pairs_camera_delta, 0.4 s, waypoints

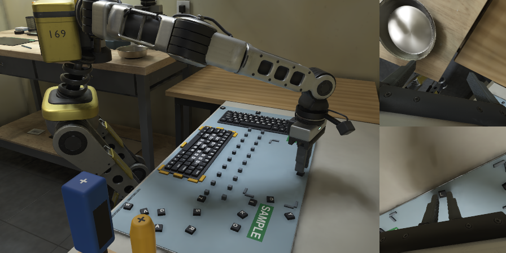R 278 95 770, 0 91 42, -64 33 -70, 18. L -174 -403 1361, 0 90 43, 98 8 -18, 110. Base. Camera 452, 0 -90 -43

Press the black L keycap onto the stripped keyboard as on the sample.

R: position x=+0 y=+8 z=+4 rotation rx=-0.1 ry=+0.1 rz=+0.0 | L: position x=+0 y=+0 z=+0 | base forward=+0 left=+0 turn_left=+0.0
